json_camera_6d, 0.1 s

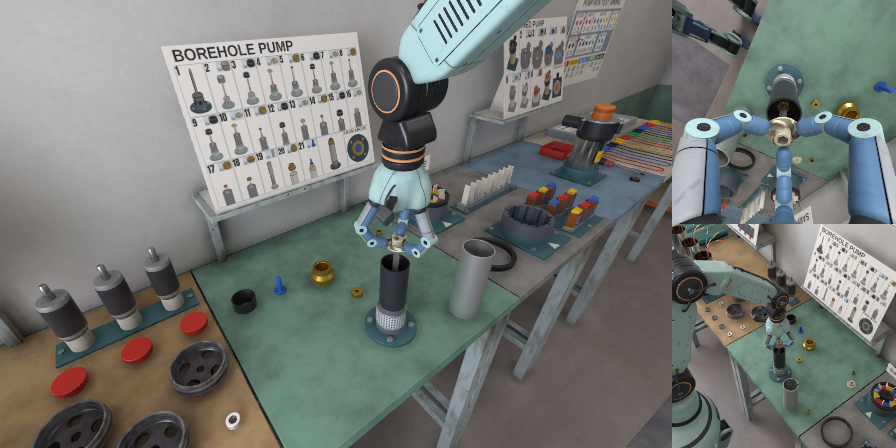R 102 34 548, 6 81 58, -61 -43 66, 33, tips 0 -26 132, 21 12 132, -21 12 132. Base. Camera 1336, -3 -84 -55
{"arm": {"position": [0.102, 0.034, 0.548], "rotation": [-0.789, 0.391, -0.474, -0.612, -0.428, 0.664], "gripper": 0.033, "thumb": [0.000, -0.026, 0.132], "index": [0.021, 0.012, 0.132], "middle": [-0.021, 0.012, 0.132]}, "base": [0.000, 0.000, 0.000]}

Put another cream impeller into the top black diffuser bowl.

{"arm": {"position": [0.103, 0.047, 0.556], "rotation": [-0.788, 0.393, -0.475, -0.614, -0.432, 0.661], "gripper": 0.018, "thumb": [0.000, -0.021, 0.130], "index": [0.016, 0.007, 0.130], "middle": [-0.016, 0.008, 0.129]}, "base": [0.000, 0.000, 0.000]}
